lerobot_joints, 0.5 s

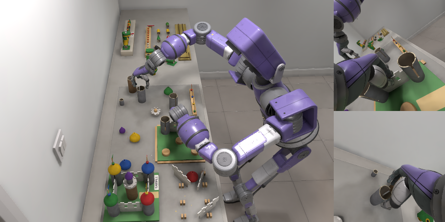R joints 143 64 -122 95 -116 63 -109, 585 -406 963, 0 0 -100, 84 -54 0, 56, tips 15 11 124, 24 82 126, 6 82 125, -10 40 66. L joints 99 19 -74 95 91 -63 -32, 443 -111 917, 1 -8 -100, 18 98 -8, 0, tips 16 -39 125, 25 -52 126, 6 -52 126, -10 -43 56. Torso joints 396. Base. Camera 715 859 1976, -15 -70 -69, -97 23 -2
{"right_j1.pos": 142.6, "right_j2.pos": 64.4, "right_j3.pos": -121.6, "right_j4.pos": 94.8, "right_j5.pos": -116.4, "right_j6.pos": 63.4, "right_j7.pos": -108.6, "right_grip.pos": 58, "right_thumb_x.pos": 15.0, "right_thumb_y.pos": 11.1, "right_thumb_z.pos": 124.3, "right_index_x.pos": 23.7, "right_index_y.pos": 81.9, "right_index_z.pos": 125.6, "right_middle_x.pos": 6.4, "right_middle_y.pos": 82.2, "right_middle_z.pos": 125.3, "right_ring_x.pos": -10.0, "right_ring_y.pos": 40.3, "right_ring_z.pos": 65.9, "left_j1.pos": 98.9, "left_j2.pos": 19.0, "left_j3.pos": -74.2, "left_j4.pos": 95.3, "left_j5.pos": 91.3, "left_j6.pos": -63.2, "left_j7.pos": -31.9, "left_grip.pos": 0, "left_thumb_x.pos": 15.6, "left_thumb_y.pos": -39.4, "left_thumb_z.pos": 124.7, "left_index_x.pos": 24.8, "left_index_y.pos": -51.6, "left_index_z.pos": 125.9, "left_middle_x.pos": 5.6, "left_middle_y.pos": -52.1, "left_middle_z.pos": 125.6, "left_ring_x.pos": -10.1, "left_ring_y.pos": -43.3, "left_ring_z.pos": 56.4, "t1.pos": 396.0, "forward.pos": 0.0, "left.pos": 0.0, "turn_left.pos": 0.0}

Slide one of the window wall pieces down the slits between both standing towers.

{"right_j1.pos": 142.6, "right_j2.pos": 64.4, "right_j3.pos": -121.6, "right_j4.pos": 94.8, "right_j5.pos": -116.4, "right_j6.pos": 63.4, "right_j7.pos": -108.6, "right_grip.pos": 58, "right_thumb_x.pos": 15.1, "right_thumb_y.pos": 10.7, "right_thumb_z.pos": 124.3, "right_index_x.pos": 23.7, "right_index_y.pos": 82.1, "right_index_z.pos": 125.6, "right_middle_x.pos": 6.4, "right_middle_y.pos": 82.3, "right_middle_z.pos": 125.3, "right_ring_x.pos": -10.0, "right_ring_y.pos": 39.9, "right_ring_z.pos": 65.0, "left_j1.pos": 98.9, "left_j2.pos": 19.6, "left_j3.pos": -74.3, "left_j4.pos": 97.1, "left_j5.pos": 90.8, "left_j6.pos": -63.2, "left_j7.pos": -30.5, "left_grip.pos": 0, "left_thumb_x.pos": 17.7, "left_thumb_y.pos": -56.8, "left_thumb_z.pos": 118.3, "left_index_x.pos": 21.7, "left_index_y.pos": -42.1, "left_index_z.pos": 122.1, "left_middle_x.pos": 5.7, "left_middle_y.pos": -43.3, "left_middle_z.pos": 121.7, "left_ring_x.pos": -10.0, "left_ring_y.pos": -43.0, "left_ring_z.pos": 56.6, "t1.pos": 395.9, "forward.pos": 0.1, "left.pos": 0.0, "turn_left.pos": 0.0}
